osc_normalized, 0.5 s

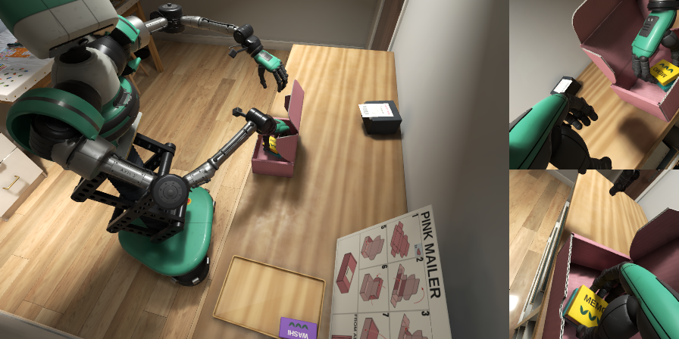R 573 26 843, -1 -1 -100, 58 81 -1, 47, tips 16 13 124, 21 75 125, 4 75 125, -12 74 121, -27 76 109. L 580 241 936, 13 -9 -99, -81 57 -16, 57, tips 15 -11 124, 21 -83 125, 4 -83 126, -12 -83 121, -27 -85 109. Base. Camera 541 -687 1591, -4 62 -79, 100 -1 -6

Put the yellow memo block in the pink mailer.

[0.001, 0.000, -0.044, 0.000, 0.000, 0.000, -0.08, -0.002, -0.109, 0.011, 0.001, 0.076, 0.014, -0.001, 0.034, 0.008, -0.004, 0.028, 0.002, 0.000, 0.011, 0.000, 0.000, 0.000, 0.000, 0.000, 0.000, 0.000, -0.19, 0.000, 0.000, 0.000, 0.000, 0.000, 0.000, 0.000, 0.000, 0.000, 0.000, 0.000, 0.000, 0.000, 0.000, 0.000, 0.000, 0.000, 0.000]
